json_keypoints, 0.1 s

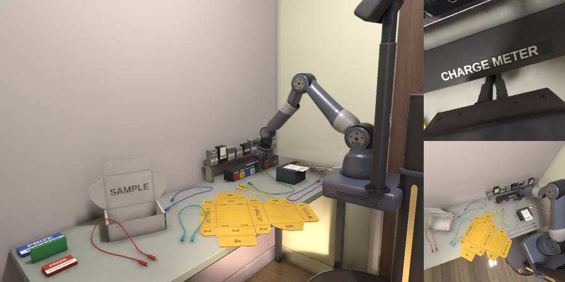R 602 4 29, 24 0 -97, -1 -100 0, 10. Base. Camera -391 1384 549, 69 -69 -20, -71 -70 -4
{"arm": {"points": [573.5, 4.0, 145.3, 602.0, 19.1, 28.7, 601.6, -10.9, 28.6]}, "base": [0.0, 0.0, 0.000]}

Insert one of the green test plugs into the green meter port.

{"arm": {"points": [572.4, 3.9, 145.4, 600.9, 26.3, 28.8, 600.3, -18.7, 28.7]}, "base": [-0.2, 0.0, 0.000]}
